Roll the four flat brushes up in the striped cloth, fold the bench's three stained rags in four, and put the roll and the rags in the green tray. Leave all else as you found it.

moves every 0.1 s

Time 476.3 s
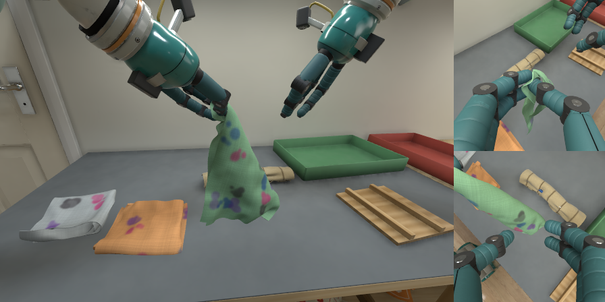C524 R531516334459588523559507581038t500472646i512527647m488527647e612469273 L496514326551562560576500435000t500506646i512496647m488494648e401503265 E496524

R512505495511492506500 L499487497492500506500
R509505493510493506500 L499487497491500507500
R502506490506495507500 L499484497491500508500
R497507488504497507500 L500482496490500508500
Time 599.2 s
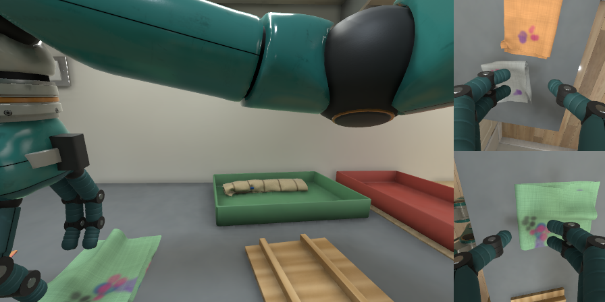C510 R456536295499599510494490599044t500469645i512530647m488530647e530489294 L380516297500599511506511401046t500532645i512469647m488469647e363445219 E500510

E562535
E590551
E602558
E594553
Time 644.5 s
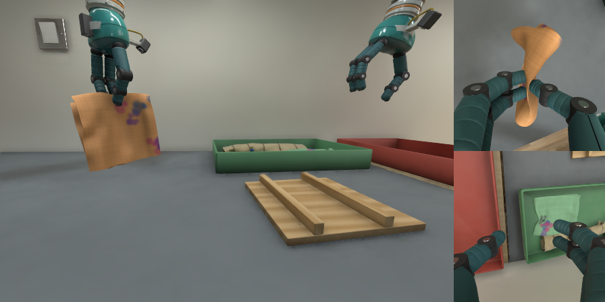C510 R584484362473596498404473491059t500461646i512538647m488538647e605458296 L447491345500600500583500444000t500508642i512491645m488491645e393445293 E500510

L521502511500489500500
L521502510500489500500
L521502510500489500500
L521502510501489499500
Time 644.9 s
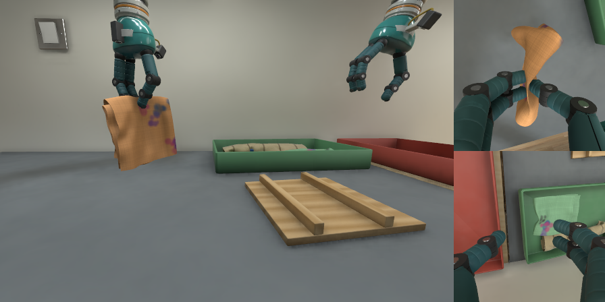C510 R584484362473596497404473491059t500461646i512538647m488538647e605458296 L456491350500600499591500459000t500508642i512491645m488491645e402445298 E500510

L521503510501488499500
L521503510500488500500
L522503511500489500500
L522502511500489500500
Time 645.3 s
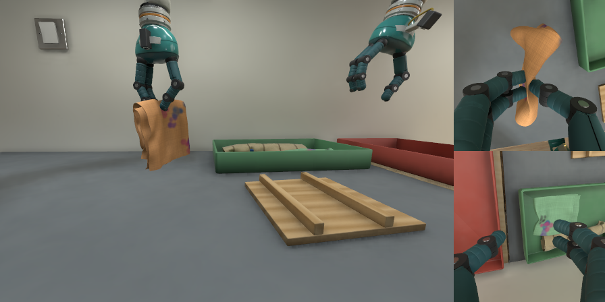C510 R584484362473596497404473491059t500461646i512538647m488538647e605458296 L465493354500600500597500475000t500508642i512491645m488491645e411446303 E500510

L521502510500489500500e523496508
L521502510501489500500
L521502510501488500500
L521503510500488500500
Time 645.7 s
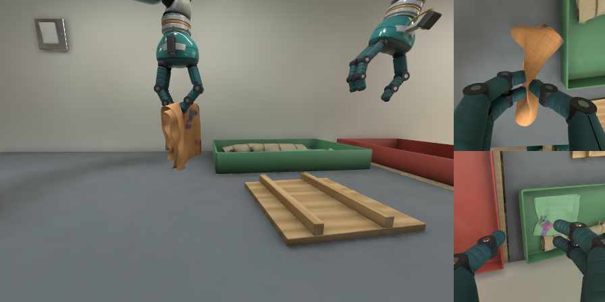C510 R584484362473596498404473491059t500461646i512538647m488538647e605458296 L475494359500600500600500493000t500508642i512491645m488491645e421445306 E500510

L521502510500489500500
L521502510500489499500
L521503509500490499500
L518504506500494500500
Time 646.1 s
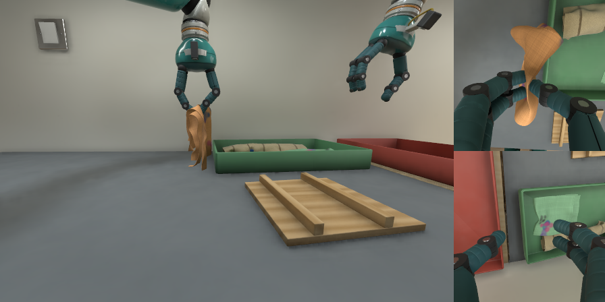C510 R584484362473596497404473491059t500461646i512538647m488538647e605458296 L484495363500600499600500508000t500508642i512491645m488491645e432446308 E500510

L514504503i500512495
L512505501501499500500
L513505501
L513505501
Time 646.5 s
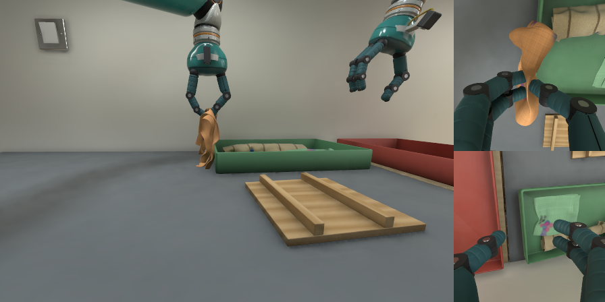C510 R584484362473596498404473491059t500461646i512538647m488538647e605458296 L490497363500600500600500510000t500508642i512491645m488491645e438447309 E500510

L513505501
L513505501
L513505500
L513505500
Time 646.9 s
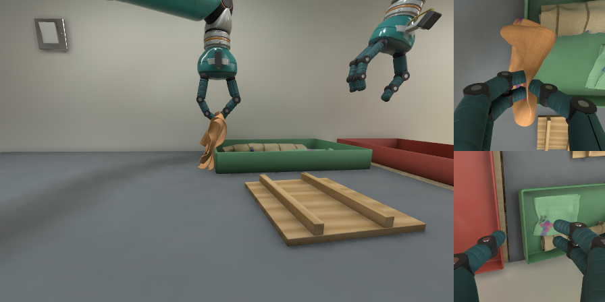C510 R584484362473596497404473491059t500461646i512538647m488538647e605458296 L495499363500600500600500510000t500508642i512491645m488491645e443449310 E500510

L513505501
L513505501
L513505501
L513505501
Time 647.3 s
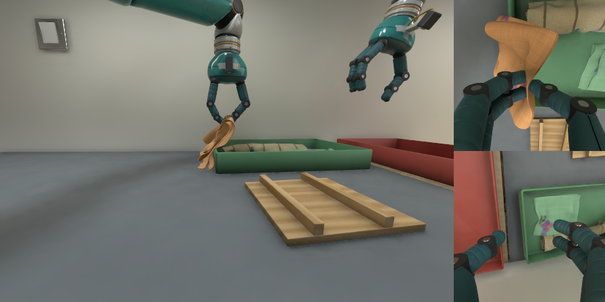C510 R584484362473596497404473491059t500461646i512538647m488538647e605458296 L501501364500600500600500510000t500508642i512491645m488491645e449450309 E500510

L513505501
L512505501500500499500
L512505501
L511505501500500498500
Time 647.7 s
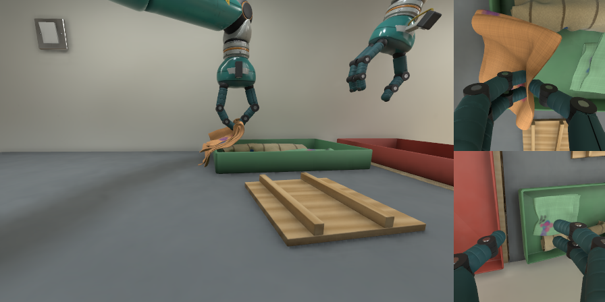C510 R584484362473596497404473491059t500461646i512538647m488538647e605458296 L507504364501600500600499510000t500508642i512491645m488491645e455452309 E500510

L511505500
L511505500500500498500
L511505501501500498500
L511505501501500498500
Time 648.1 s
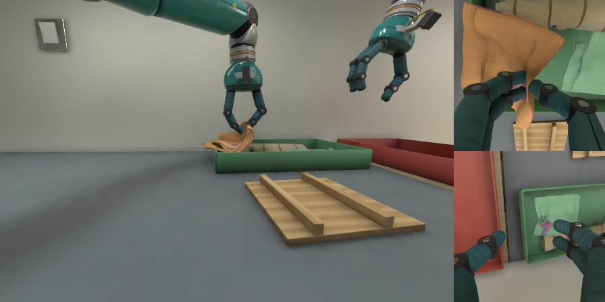C510 R584484362473596497404473491059t500461646i512538647m488538647e605458296 L511506364504600501599496510000t500508642i512491645m488491645e459454309 E500510

L511506501500500498500
L511506501500500498500
L511506500500500498500
L511505500500500498500
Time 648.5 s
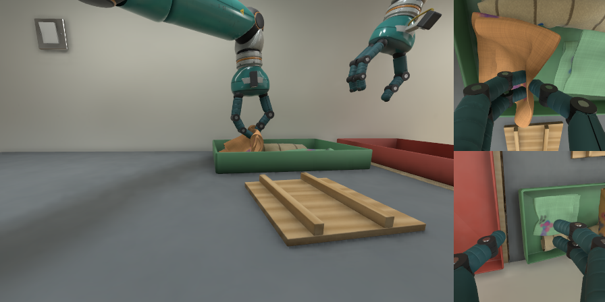C510 R584484362473596497404473491059t500461646i512538647m488538647e605458296 L516508365507600500599493510000t500508642i512491645m488491645e463456308 E500510

L511505501500500498500
hold
L502501500
hold
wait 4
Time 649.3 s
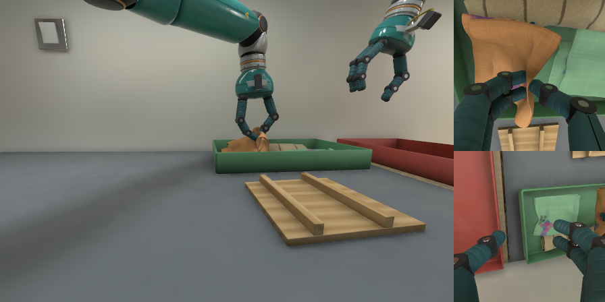C510 R584484362473596498404473491059t500461646i512538647m488538647e605458296 L519509365509600500599491510000t500508642i512491645m488491645e466457307 E500510

L502503500
L505506500
L506507500500500499500
L506507500
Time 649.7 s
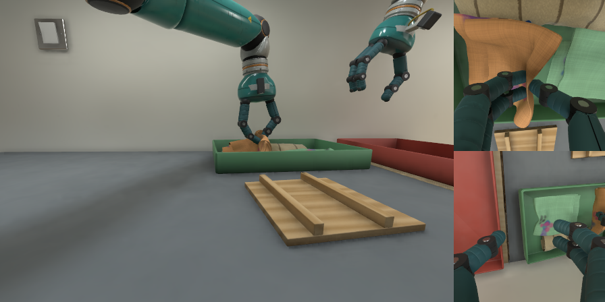C510 R584484362473596497404473491059t500461646i512538647m488538647e605458296 L520512365510600500599490510000t500508642i512491645m488491645e468458307 E500510

L506507500
L506507500
L505506500
L505507500501500499500
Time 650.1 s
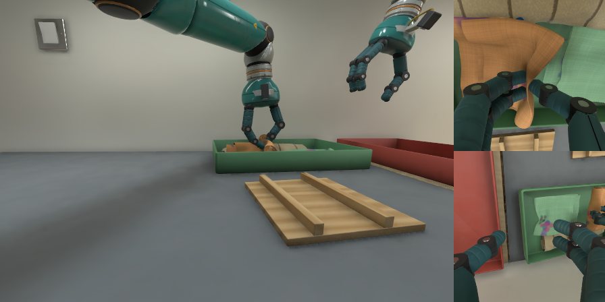C510 R584484362473596497404473491059t500461646i512538647m488538647e605458296 L523515365510600501599490510000t500508642i512491645m488491645e471460305 E500510

L505507501
L504508501500500499500
L504508500
L504508500500500499500
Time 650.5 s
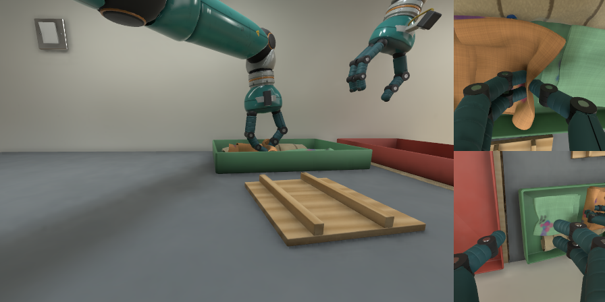C510 R584484362473596497404473491059t500461646i512538647m488538647e605458296 L525518365511599501599489509000t500508642i512491645m488491645e473462305 E500510

L503507500
L503507500
L503504500i500512495
hold
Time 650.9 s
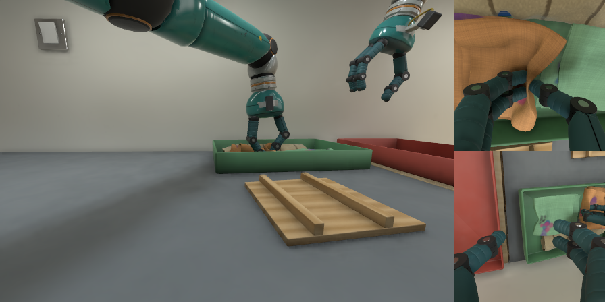C510 R584484362473596497404473491059t500461646i512538647m488538647e605458296 L526520365512599501599488509000t500508642i512491645m488491645e475464304 E500510

hold
Lm500512495
Lt500486493
L501500500500500499500t500492496i500507497m500507497
L502499500t500503501i500497500m500497500
L502499500500500499500t500511503i500490502m500490502
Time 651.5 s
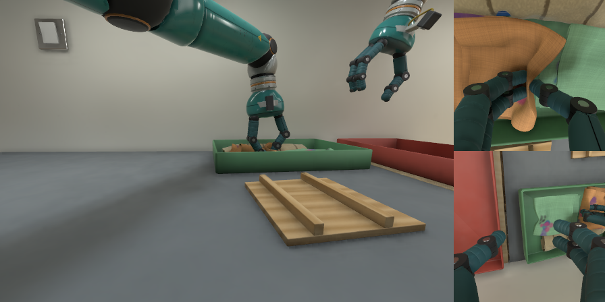C510 R584484362473596497404473491059t500461646i512538647m488538647e605458296 L527520365513599501599487509000t500508643i512491645m488491645e474464304 E500510

L503499500500500499500i500491502m500491502
L503499500500500498500t500517502i500485501m500485501
L503498500t500514501i500487501m500487501
L502497500500500498500t500510500m500490500
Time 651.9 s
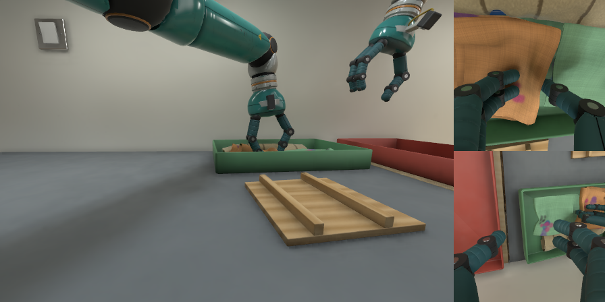C510 R584484362473596497404473491059t500461646i512538647m488538647e605458296 L528520365515599501598485509030t500524646i512478646m488478647e475464304 E500510

L503497500
L502498501500500499500
L503497499500500499500t500503500i500496500m500496500
L501493499t500503500
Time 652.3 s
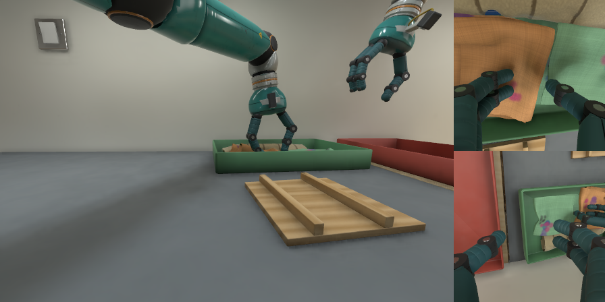C510 R584484362473596498404473491059t500461646i512538647m488538647e605458296 L529518365517599501598483509040t500529645i512472647m488472647e474463304 E500510

L499489500500500499500
L499487500
L499487499500500499500
L499487499
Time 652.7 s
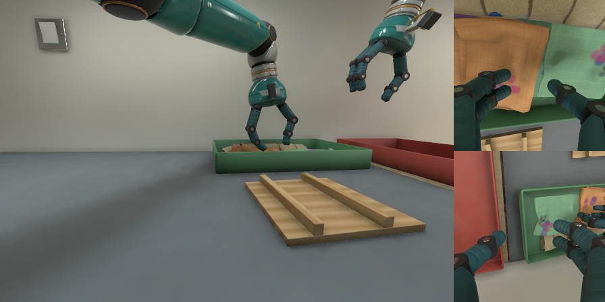C510 R584484362473596498404473491059t500461646i512538647m488538647e605458296 L529513365518598501598482509045t500532645i512469647m488469647e472460305 E500510

L498487500
L499487499500500499500
L498486499
L493483497500500501500
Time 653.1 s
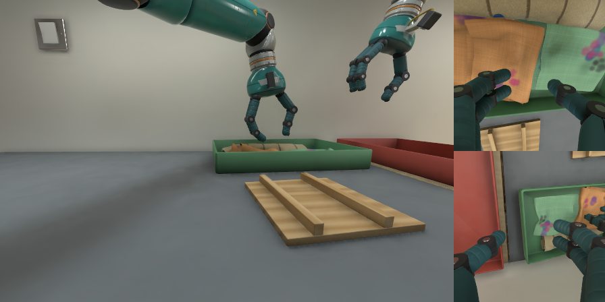C510 R584484362473596497404473491059t500461646i512538647m488538647e605458296 L528507364519598501598481510045t500532645i512469647m488469647e470457306 E500510

L489481495500500503500
L487479494500500503500
L487478494499500503500
L487478494499500504500
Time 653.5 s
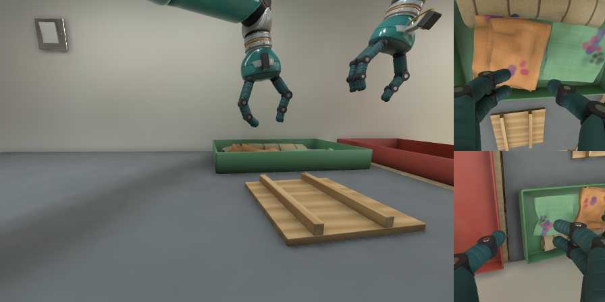C510 R584484362473596498404473491059t500461646i512538647m488538647e605458296 L523498362515599501598485510045t500532645i512469647m488469647e464451307 E500510

L487479494500500504500
L487479493500500503500
L487480494499500503500
L492488496
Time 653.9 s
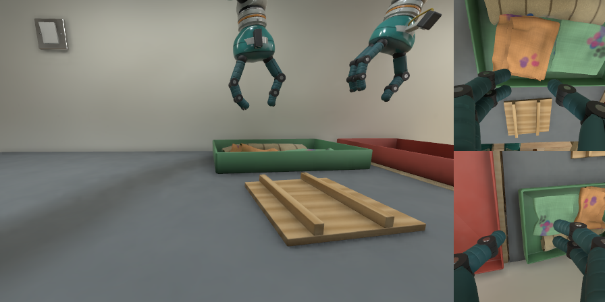C510 R584484362473596498404473491059t500461646i512538647m488538647e605458296 L517489359510600501599490510045t500532645i512469647m488469647e460445306 E500510

hold
hold
hold
L501510502500501501500t500495500i500506500m500505500
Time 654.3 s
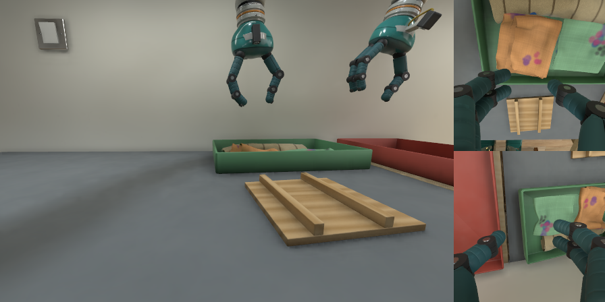C510 R584484362473596498404473491059t500461646i512538647m488538647e605458296 L516488359509600500599491510045t500532645i512469647m488469647e459445306 E500510

L502520504500502503500
L503525505500501503500t500495500m500505500
L503524505500501503500t500498500i500501500m500501500
L502524505500501503500t500494499i500505499m500505499
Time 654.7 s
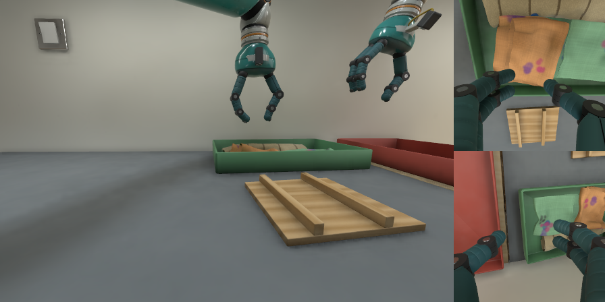C510 R584484362473596497404473491059t500461646i512538647m488538647e605458296 L517499361504600500600496507035t500527645i512475647m488474647e464450306 E500510

L502524505500502503500t500497500i500502500m500503500
L503524505500502503500t500493498i500506498m500506498
L503524504500501503500t500501500i500501500m500500501
L503524504500501502500m500500501
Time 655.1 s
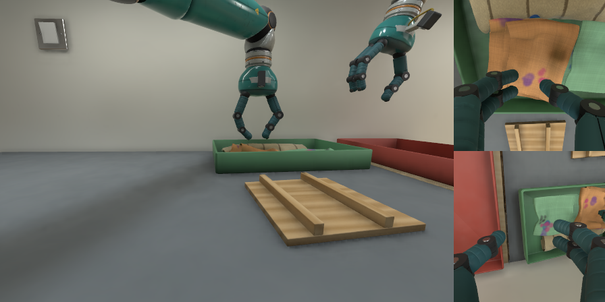C510 R584484362473596498404473491059t500461646i512538647m488538647e605458296 L518510363500600500600500505027t500522644i512479646m488478646e471456305 E500510

L502523504500501502500t500503501i500498501m500499501
L501516503t500501501
L501510501
L500507501
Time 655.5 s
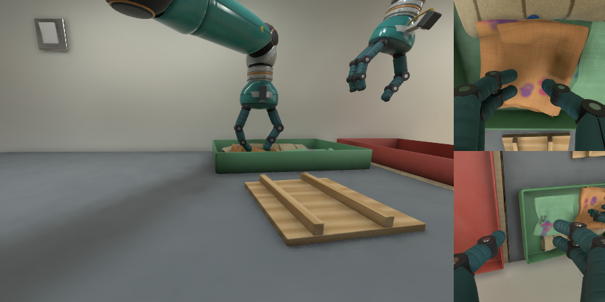C510 R584484362473596498404473491059t500461646i512538647m488538647e605458296 L519516364499600499600501505030t500524646i512477647m488477647e476461303 E500510

L500506501
L500506500
L500507500
L500507500
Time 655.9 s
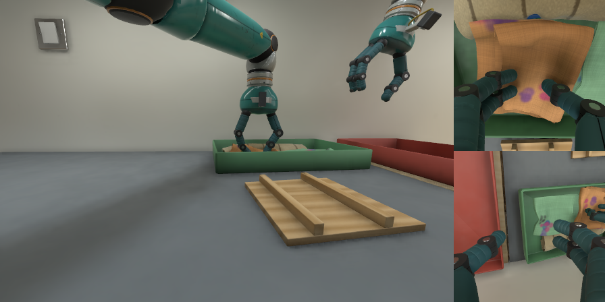C510 R584484362473596498404473491059t500461646i512538647m488538647e605458296 L519519364499600500600501505030t500524646i512477647m488477647e475462304 E500510

L500506500
L500506500
L500506500
L500504500
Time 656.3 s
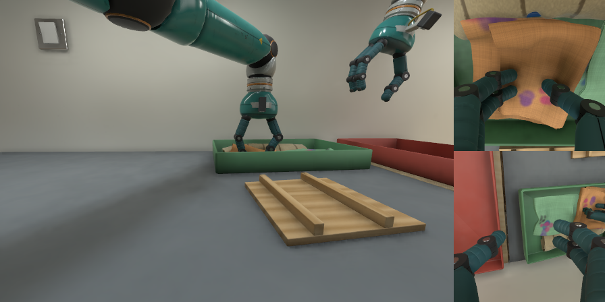C510 R584484362473596498404473491059t500461646i512538647m488538647e605458296 L519521364499600500600501505030t500524646i512477647m488477647e475464304 E500510

hold
hold
L498501500
L496501500
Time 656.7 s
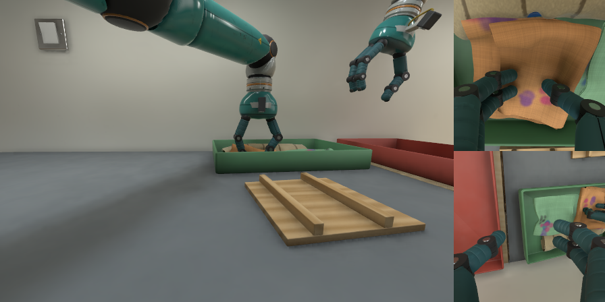C510 R584484362473596498404473491059t500461646i512538647m488538647e605458296 L518521364499600500600501505030t500524646i512477647m488477647e474463305 E500510

L495501500
L496501500m500499500
L496501500
L495501500
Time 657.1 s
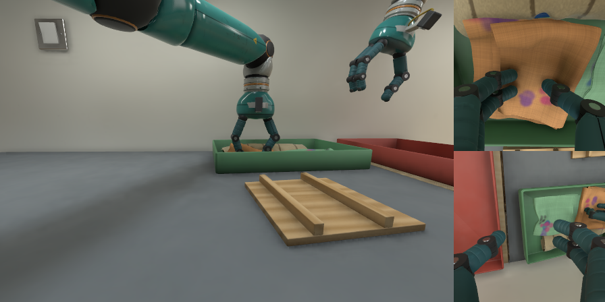C510 R584484362473596498404473491059t500461646i512538647m488538647e605458296 L516521364499600500600501505030t500524646i512477647m488477647e470463306 E500510

L495501500
L496501500
L497501500m500499500
hold
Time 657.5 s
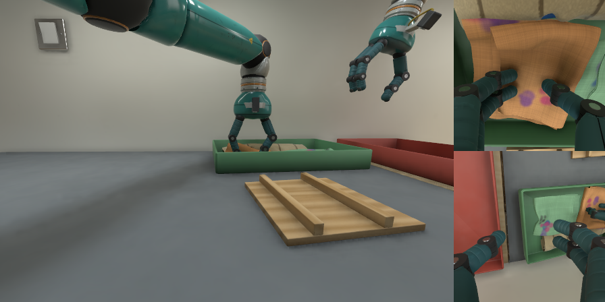C510 R584484362473596498404473491059t500461646i512538647m488538647e605458296 L515521364499600500600501505030t500524646i512477647m488477646e467463307 E500510

hold
hold
L500494500i500499500
L500488500
L501485500
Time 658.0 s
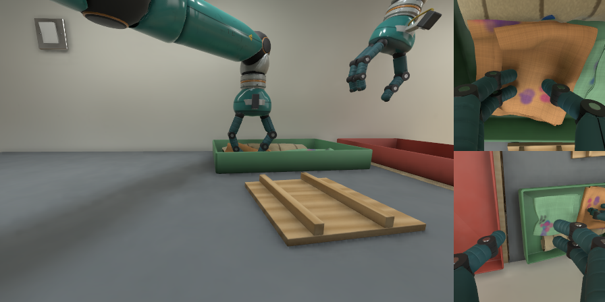C510 R584484362473596497404473491059t500461646i512538647m488538647e605458296 L515519364499600500600501505030t500524646i512477647m488477646e467461307 E500510

L501485500
L501485500
L499486500500499500500t500502500i500498500m500498500
L498489501502493499500
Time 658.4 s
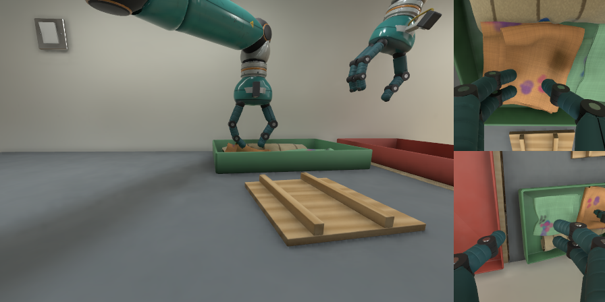C510 R584484362473596498404473491059t500461646i512538647m488538647e605458296 L515513364499600500600501505031t500524646i512476647m488476646e468458306 E500510

L497492501503487497500i500499500
L497494501504484496500
L497495501504483496500
L497495501504483496500
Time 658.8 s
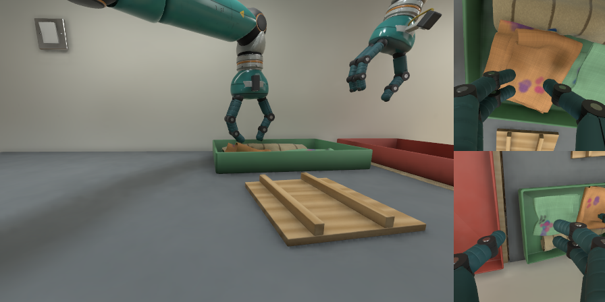C510 R584484362473596498404473491059t500461646i512538647m488538647e605458296 L514510365503600506596496527034t500526646i512475647m488475647e459455309 E500510

L497494501504483496500
L497494501504483496500
L497495501504483496500
L497495501503484496500
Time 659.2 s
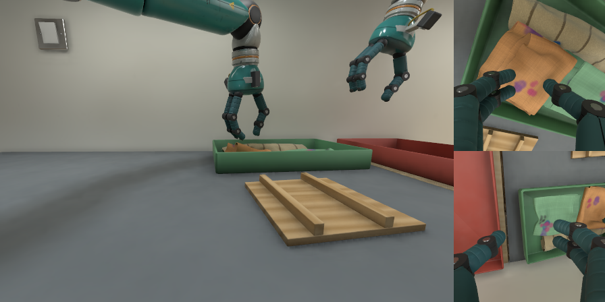C510 R584484362473596498404473491059t500461646i512538647m488538647e605458296 L513507365507599513585488551034t500526646i512475647m488475647e451453310 E500510

L497494501503484497500
L498495501504483497500e490490498
L497495501504483496500t500501500i500499500m500499500
L497497501504483496500
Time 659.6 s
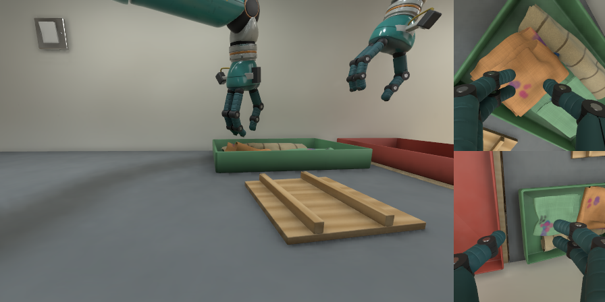C510 R584483362473596497404473491059t500461646i512538647m488538647e605458296 L511505366507598521569480569034t500526646i512475647m488475647e446449310 E500510

L498500502504483496500
L498501503504484496500
L498501503504484496500
L498501502504483497500
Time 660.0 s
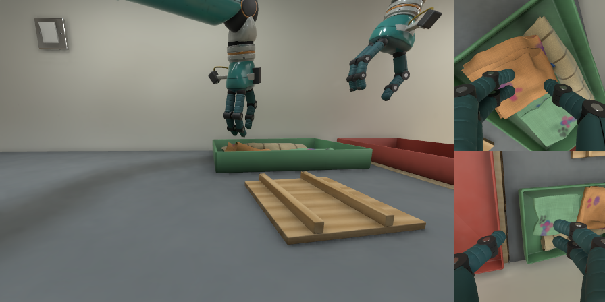C510 R584483362473596498404473491059t500461646i512538647m488538647e605458296 L510505367507596529548472583036t500527646i512474647m488474647e443448309 E500510

L498501502504483496500
L498501503504483496500
L497502502504483496500
L498501502504484496500
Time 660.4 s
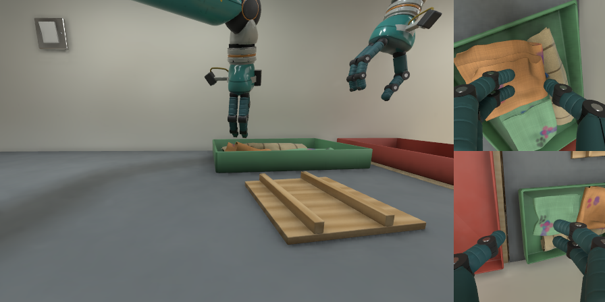C510 R584483362473596497404473491059t500461646i512538647m488538647e605458296 L509505368504593536524464590036t500527646i512474647m488474647e442447309 E500510

L498501502504484497500
L498502502503483497500
L499502502503484496500
L499500502502490498500
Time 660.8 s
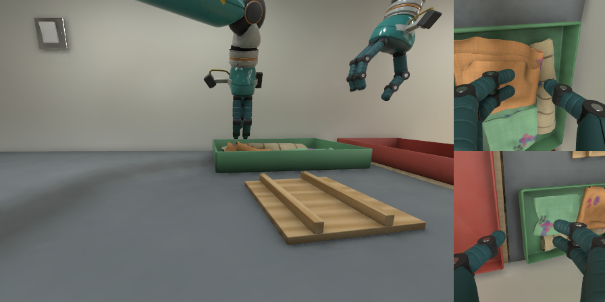C510 R584483362473596497404473491059t500461646i512538647m488538647e605458296 L508506369499591541499459591036t500527646i512474647m488474647e443446309 E500510

L500500501501497500500
L500500500
hold
L500501500t500499500i500501500
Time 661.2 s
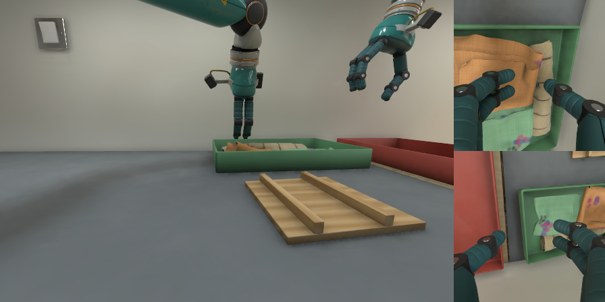C510 R584483362473596497404473491059t500461646i512538647m488538647e605458296 L508506370498591542496458591036t500527646i512474647m488474647e444446309 E500510

L501504503t500495499i500503499m500503499
L501508506t500499500i500501500m500501500
L502510508m500501500
L502511508
